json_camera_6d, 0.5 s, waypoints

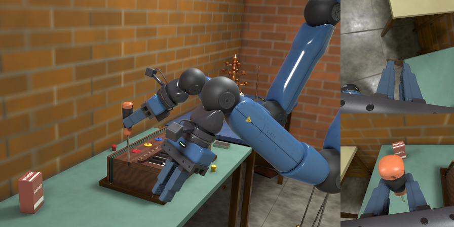R -119 21 1109, -81 49 33, 22 -26 94, 31. L -14 158 754, -49 86 14, -60 -45 66, 15. Base. Camera 677, 4 -96 -27
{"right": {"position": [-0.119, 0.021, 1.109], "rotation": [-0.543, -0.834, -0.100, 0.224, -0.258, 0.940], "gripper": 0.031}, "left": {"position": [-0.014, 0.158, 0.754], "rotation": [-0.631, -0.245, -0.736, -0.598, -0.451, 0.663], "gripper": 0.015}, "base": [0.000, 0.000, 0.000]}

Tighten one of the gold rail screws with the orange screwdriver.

{"right": {"position": [-0.102, -0.008, 1.279], "rotation": [-0.383, -0.907, 0.178, 0.712, -0.166, 0.683], "gripper": 0.000}, "left": {"position": [-0.014, 0.158, 0.753], "rotation": [-0.631, -0.245, -0.736, -0.598, -0.451, 0.662], "gripper": 0.015}, "base": [0.000, 0.000, 0.000]}
